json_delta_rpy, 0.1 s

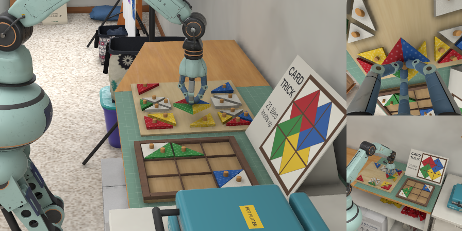R 566 -145 84, 0 0 -100, 71 -70 0, 8, tips 0 -11 146, 11 6 147, -10 5 147. Base. Camera 242 -1875 842, 14 90 -42, 99 -14 2

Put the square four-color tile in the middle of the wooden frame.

{"arm": {"position": {"x": -4.0, "y": -25.4, "z": 0.0}, "rotation": {"roll": -0.1, "pitch": 0.0, "yaw": -10.4}, "grip": 0.00}}
